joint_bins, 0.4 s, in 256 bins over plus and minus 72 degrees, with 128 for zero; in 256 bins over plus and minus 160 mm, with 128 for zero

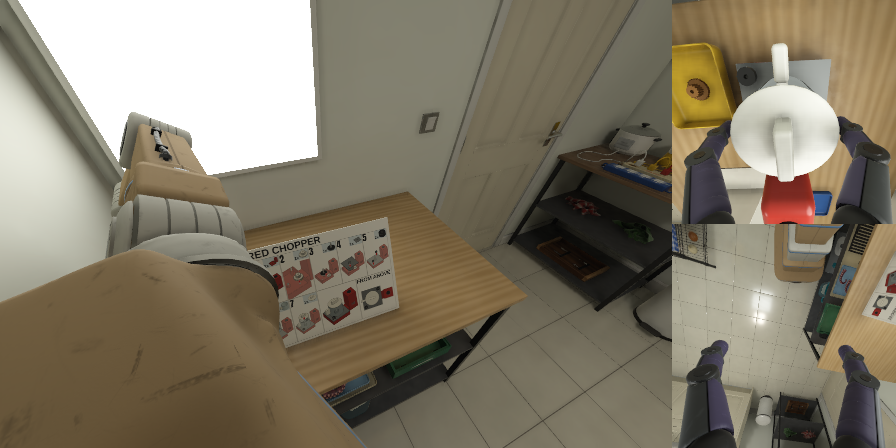R joints 151 -10 -146 64 -66 81 58, 409 -137 559, 0 0 -100, 0 100 0, 126, tips 0 -74 146, 0 74 147. L joints -31 94 -93 70 37 20 0, -70 704 108, 0 -1 -100, 24 97 -1, 114, tips 0 66 146, 0 -65 147. Torso joints 682. Base. Head 57 40. Camera 59 76 721, 41 64 -65, 84 -54 0

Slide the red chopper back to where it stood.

128 128 128 128 128 128 128 255 128 128 128 128 128 128 134 140 146 146 102 126 119 231 128 128 128 128 128 128 128 128 128 128 128 128
